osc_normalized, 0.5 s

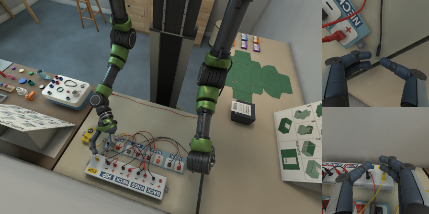R 562 -147 133, 96 11 -24, 12 -99 6, 17, tips 0 -17 145, 12 17 146, -12 17 146. L 460 301 44, 1 0 -100, -78 62 0, 17, tips 0 18 129, 12 -16 131, -12 -16 131. Base. Camera 664 124 810, -52 -10 -85, -28 96 6

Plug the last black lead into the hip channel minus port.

[-0.004, 0.165, -0.253, 0.003, -0.199, -0.257, 0.86, 0.000, 0.019, -0.002, 0.000, -0.010, 0.001, 0.000, -0.017, -0.002, 0.000, 0.000, 0.000, 0.000, 0.000, 0.000, 0.73, 0.000, 0.000, 0.000, 0.000, 0.000, 0.000, 0.000, 0.000, 0.000, 0.000, 0.000, 0.000]
